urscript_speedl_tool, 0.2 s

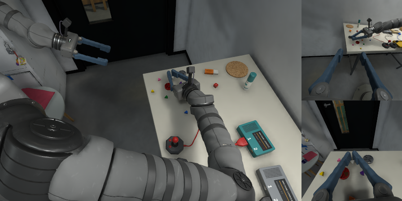R 56 694 589, -36 34 87, 92 0 39, 4. L -220 583 608, 91 41 -4, -4 0 -100, 60. Camera 727, -5 84 54, 100 5 0

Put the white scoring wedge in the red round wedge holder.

speedl(in_tool([-0.014, -0.070, -0.031, 0.02, 0.03, -0.01]), a=5) # right
rq_move(255) # right
speedl(in_tool([0.000, 0.000, 0.000, 0.00, 0.00, 0.00]), a=5) # left
rq_move(132) # left
